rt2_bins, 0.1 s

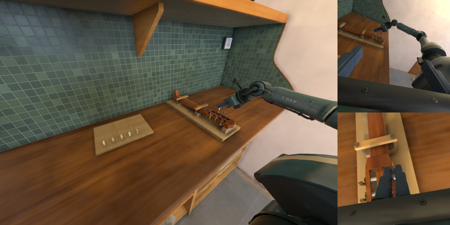R 495 -559 116, 70 10 -70, 15 -99 1, 8. L 347 164 381, 2 -99 -13, -98 -5 19, 110. Base. Head -26 32. Camera 110 -39 429, 76 -37 -53, -44 -90 0

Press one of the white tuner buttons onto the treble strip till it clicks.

0 128 128 127 128 128 128 254 128 128 128 128 128 128 0 128 128 128 128 128
